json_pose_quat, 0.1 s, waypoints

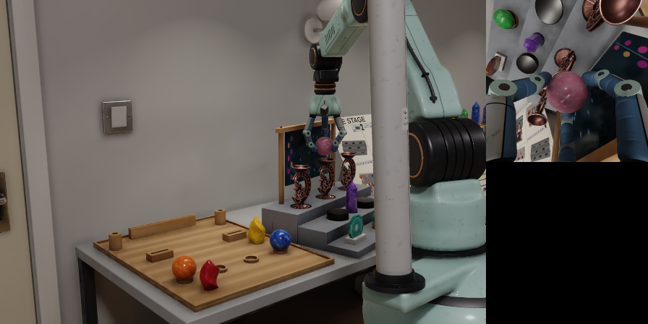R 510 -248 235, 3 -3 -100, 98 22 2, 46, tips 0 -31 146, 27 15 146, -28 16 146. Base. Camera -535 857 469, 78 -60 -18, -62 -79 -2
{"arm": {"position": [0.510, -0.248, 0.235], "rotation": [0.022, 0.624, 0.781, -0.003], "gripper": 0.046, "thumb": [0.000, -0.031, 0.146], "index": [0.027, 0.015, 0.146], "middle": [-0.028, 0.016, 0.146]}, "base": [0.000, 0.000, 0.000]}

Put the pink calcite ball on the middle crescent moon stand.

{"arm": {"position": [0.517, -0.262, 0.227], "rotation": [0.025, 0.625, 0.780, -0.004], "gripper": 0.031, "thumb": [0.000, -0.008, 0.137], "index": [-0.001, -0.001, 0.132], "middle": [0.001, -0.001, 0.132]}}
